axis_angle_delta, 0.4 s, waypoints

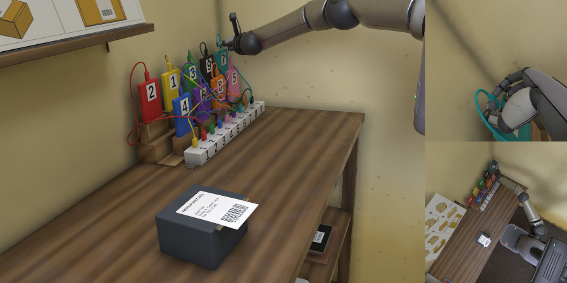R 728 -526 228, 98 -9 -16, -10 -99 -5, 2, tips 14 28 91, 16 48 92, 6 38 52, -8 36 47. Base. Camera 124 653 419, 45 -81 -38, -88 -46 -8

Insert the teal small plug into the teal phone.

position: -0.1 0.0 -0.3; rotation: 0.55 0.36 -0.75 1.4; gripper: 0.0; thumb: 0.1 0.7 -0.3; index: 0.1 -0.8 -0.4; middle: 0.0 0.0 0.0; ring: 0.0 0.0 0.1
base: 0.0 0.0 0.0
